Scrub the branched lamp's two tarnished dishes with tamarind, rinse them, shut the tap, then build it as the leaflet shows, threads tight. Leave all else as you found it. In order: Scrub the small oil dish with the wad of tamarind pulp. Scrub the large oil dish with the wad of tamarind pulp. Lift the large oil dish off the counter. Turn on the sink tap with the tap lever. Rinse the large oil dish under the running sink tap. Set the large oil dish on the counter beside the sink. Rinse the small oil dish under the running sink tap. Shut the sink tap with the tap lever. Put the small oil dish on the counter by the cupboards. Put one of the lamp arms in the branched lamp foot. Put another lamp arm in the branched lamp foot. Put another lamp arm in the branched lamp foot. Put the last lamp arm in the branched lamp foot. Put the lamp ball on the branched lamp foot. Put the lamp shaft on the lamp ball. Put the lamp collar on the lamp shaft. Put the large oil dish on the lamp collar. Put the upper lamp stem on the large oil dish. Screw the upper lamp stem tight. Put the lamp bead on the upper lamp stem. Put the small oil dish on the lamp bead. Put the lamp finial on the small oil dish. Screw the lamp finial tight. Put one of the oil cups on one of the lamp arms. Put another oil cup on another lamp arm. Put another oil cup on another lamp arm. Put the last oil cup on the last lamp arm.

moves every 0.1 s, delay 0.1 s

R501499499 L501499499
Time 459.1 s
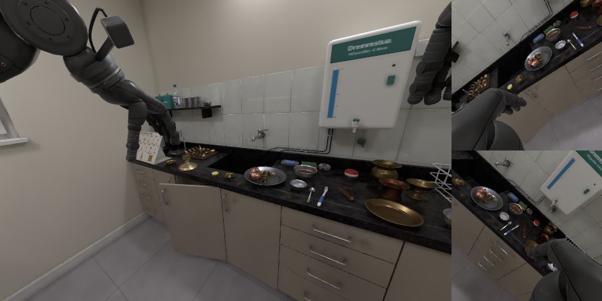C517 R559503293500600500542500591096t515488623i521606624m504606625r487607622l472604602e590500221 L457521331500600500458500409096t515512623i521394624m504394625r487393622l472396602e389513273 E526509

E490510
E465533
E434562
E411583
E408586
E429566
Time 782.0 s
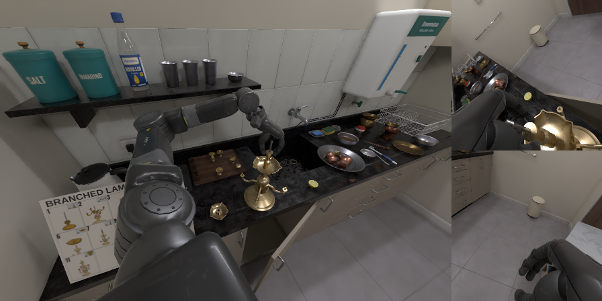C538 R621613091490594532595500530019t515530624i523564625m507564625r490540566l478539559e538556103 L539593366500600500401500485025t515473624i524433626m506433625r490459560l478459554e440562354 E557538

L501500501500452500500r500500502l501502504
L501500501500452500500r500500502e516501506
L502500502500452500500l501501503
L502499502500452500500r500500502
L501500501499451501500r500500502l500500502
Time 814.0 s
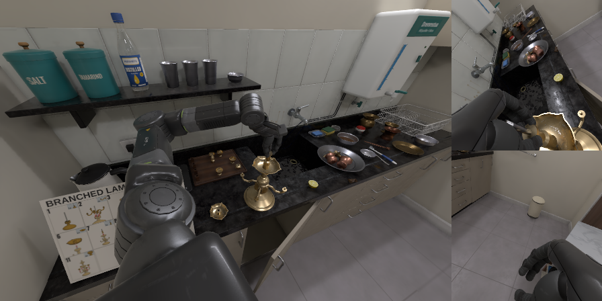C538 R621613091490594532595500530019t515530624i523564625m507564625r490540566l478539559e538556103 L539594366501600501418501442014t523469624i524439626m505441625r490458556l478458551e441562354 E557538

Lt498502500i500499500m500498500
Lt498502500i500499500m500498500
Lt498503500i500497500m500496500
Lt496507499i500491499m500491500r500501502l500501501
Lt495506500i499492500m501492501r500502506l501502505
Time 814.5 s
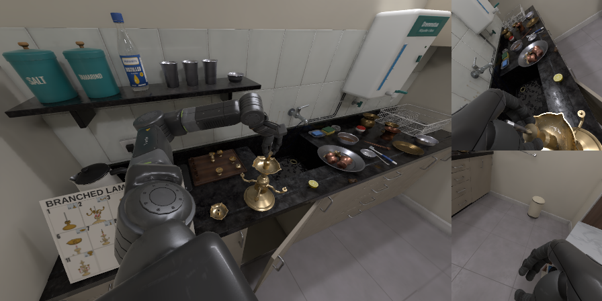C538 R621613091490594532595500530019t515530624i523564625m507564625r490540566l478539559e538556103 L539594366501600500418501443024t520474624i524434625m505435625r490458557l478459551e441562354 E557538

Lt496503500i499495500r500500505l500501504
Lt497501500r500501503l500501503
Lt498500500m501499500r500500502l500500502
Lr500500502
Lr500500502l500500502
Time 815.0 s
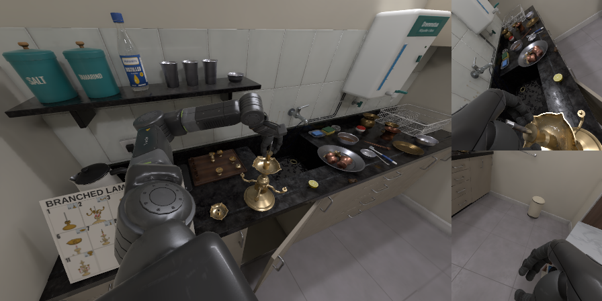C538 R621613091490594532595500530019t515530624i523564625m507564625r490540566l478539559e538556103 L539594366501600500418501443033t515478624i523429625m506430625r490459563l478460557e441562354 E557538

Lr500500502
Lr500500502l500500502
L501497501r500500502
L501486501l501500501
L501473501
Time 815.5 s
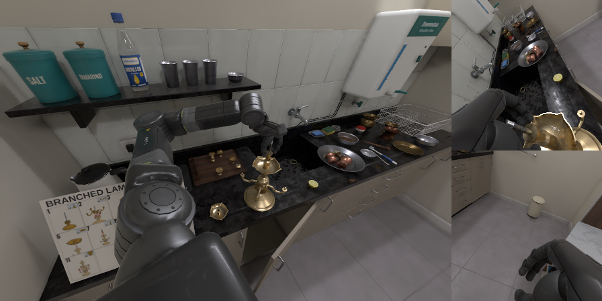C538 R621613091490594532595500530019t515530624i523564625m507564625r490540566l478539559e538556103 L539592366501600500418501443034t515478624i523429625m506429625r490459566l478460559e442562354 E557538

L501464502l501501501
L499466504t500504500i500496500m500495500
L495477511500498500500i500495500
L489494520500496500500
L484516529499494501500
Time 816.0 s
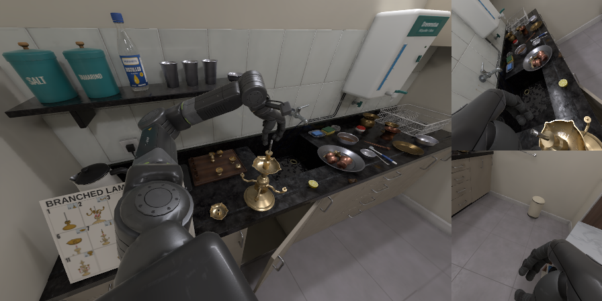C538 R621613091490594532595500530019t515530624i523564625m507564625r490540566l478539559e538556103 L537579369502600501419502441041t515481624i523424625m506425625r490459566l479461560e443561355 E557538

L481533534499494501500
L480541536499494501500
L480541536500494500500
L480541536500493500500
L481541535500493500500
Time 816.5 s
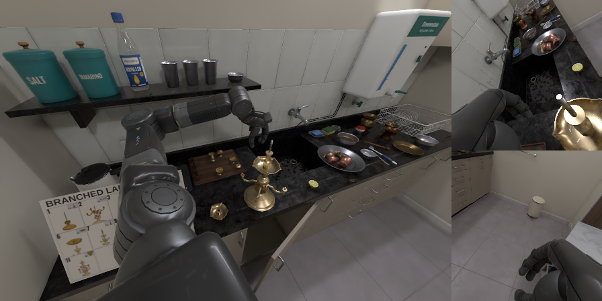C538 R621613091490594532595500530019t515530624i523564625m507564625r490540566l478539559e538556103 L527597385501600500426500433042t515482624i523424625m506424625r490459566l479461560e433559351 E557538

L483542535500493500500
L485543535500493500500
L485543535500493500500
L486544535500493500500
L488544534500494500500
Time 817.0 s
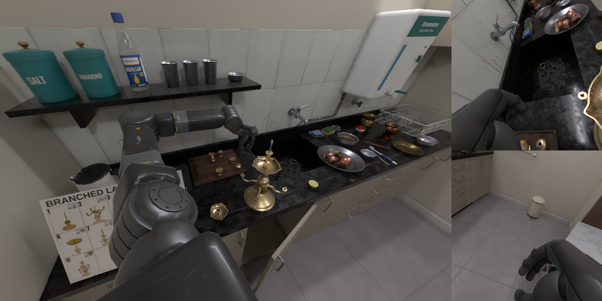C538 R621613091490594532595500530019t515530624i523564625m507564625r490540566l478539559e538556103 L519618402501600499434499424042t515482624i523424625m506424625r490459566l479461560e433560350 E557538

L490545533500493500500
L492546530500491499500
L494550526500489500500
L498552520501487501500
L501550514501486501500e522521506
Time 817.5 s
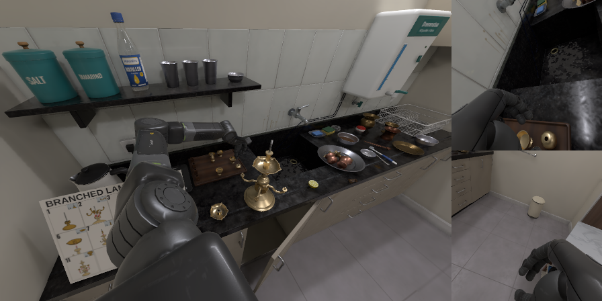C538 R621613091490594532595500530019t515530624i523564625m507564625r490540566l478539559e538556103 L515641415501600498447499415042t515482624i523424625m506424625r490459566l479461560e440569353 E557538

L503540507501487501500
L503527504501491500500
L502514501501495500500
hold
hold
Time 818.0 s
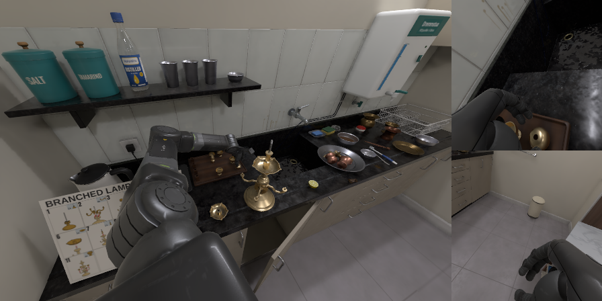C538 R621613091490594532595500530019t515530624i523564625m507564625r490540566l478539559e538556103 L515653417500600500459500409042t515482624i523424625m506424625r490459566l479461560e445574354 E557538

hold
L500508500500500501500
L499517499
L499522499
L500519500
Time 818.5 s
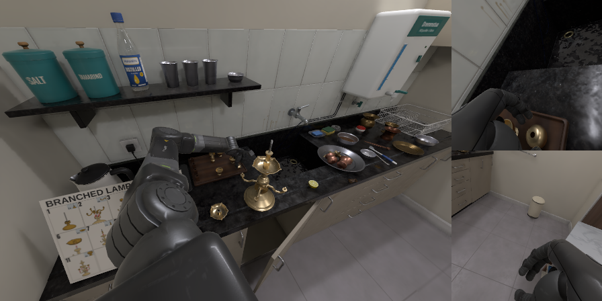C538 R621613091490594532595500530019t515530624i523564625m507564625r490540566l478539559e538556103 L515658416499600500459499409042t515482624i523424625m506424625r490459566l479461560e447577354 E557538

L501511501
L500505501
hold
Lt500497500i500503500m500503500
Lt500495500i500505500m500505500
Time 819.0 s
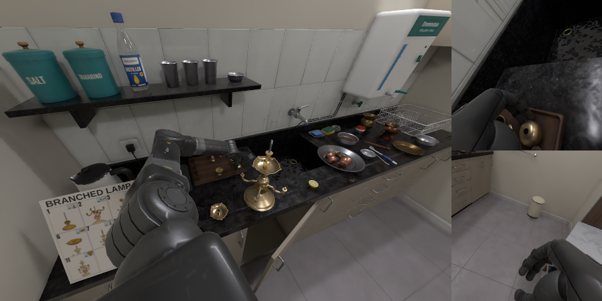C538 R621613091490594532595500530019t515530624i523564625m507564625r490540566l478539559e538556103 L515661416500600500459500409041t515481624i523424625m506425625r490459566l479461560e447578354 E557538

Li500505500m500505500
Lt500496500i500505500m500505500
Lt500502500i500505500m500505500
Li500505500m500501500
Lt500496499i500501499m500502499l500500499
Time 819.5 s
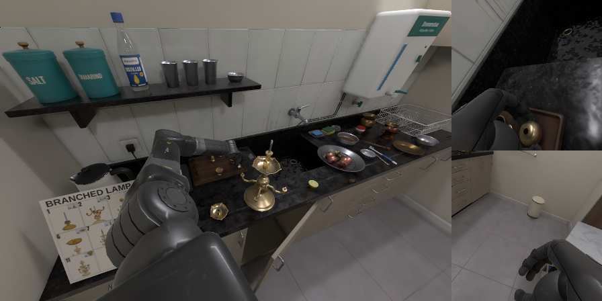C538 R621613091490594532595500530019t515530624i523564625m507564625r490540566l478539559e538556103 L515661416500600500459500409033t515480624i523432626m506431626r490459566l479461560e447578354 E557538

Lt501488498i500502499m500503498r500500498l500500498
Lt501485497i500503499m500505498r500500497l500500497
Lt501490499m500504499l501500497
Lm500505498r500500497
Lt500491498r500500497l501499497
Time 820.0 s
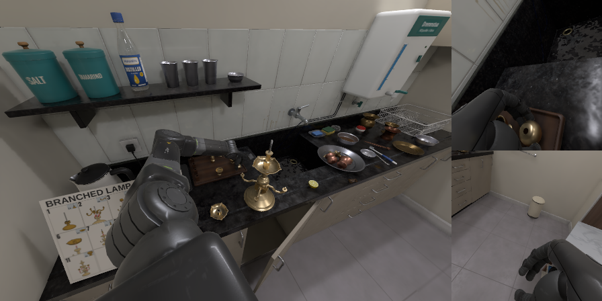C538 R621613091490594532595500530019t515530624i523564625m507564625r490540566l478539559e538556103 L515661416500600500459500409031t515477624i524431625m506431625r490459563l479461556e448578354 E557538

Lt500490498i499505499
Lr500500497l500500498
Lm500506499l500500498
Lt501489498r499500497l500500498
L501493501l500499498
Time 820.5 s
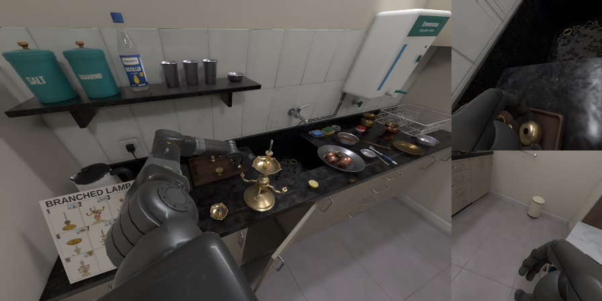C538 R621613091490594532595500530019t515530624i523564625m507564625r490540566l478539559e538556103 L515661416500600500459499409031t515477624i524431625m507431625r490460559l479460553e448578354 E557538

L501482501t501488498r500499498
L501467501i499506499m499507498l500499499
L500455500t501487497r500499499l500499499
L501448499499500500500m500507497r499499499
L501445498498500499500l500499500
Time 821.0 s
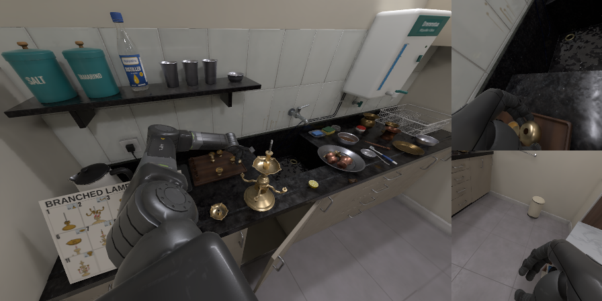C538 R621613091490594532595500530019t515530624i523564625m507564625r490540566l478539559e538556103 L515646416500600500459500409030t515476624i524431626m506431626r490458557l478459551e443571354 E557538

L502444496
L504443491498500500500
L507446485
L510449478500500500500
L512452473
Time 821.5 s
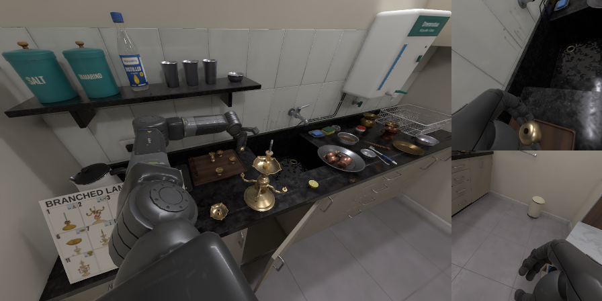C538 R621613091490594532595500530019t515530624i523564625m507564625r490540566l478539559e538556103 L517619410500600498459498409030t515476624i524431626m507431625r490458556l478458551e437563352 E557538

L514454469501500500500
L516456467
L518458466501500501500
L519459466
L520460466
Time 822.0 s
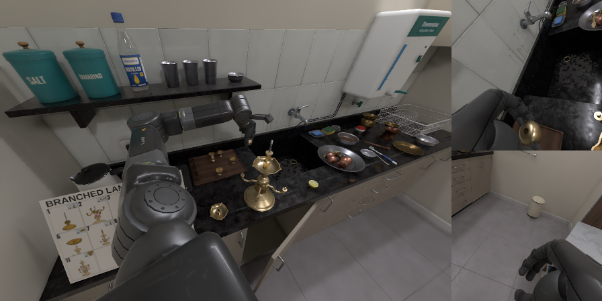C538 R621613091490594532595500530019t515530624i523564625m507564625r490540566l478539559e538556103 L524598394500600500459500409030t515476624i524431626m507431625r490458556l478458551e438562353 E557538

L521460466e522500509
L523460465500501500500
L523460466
L523462467
L520467471
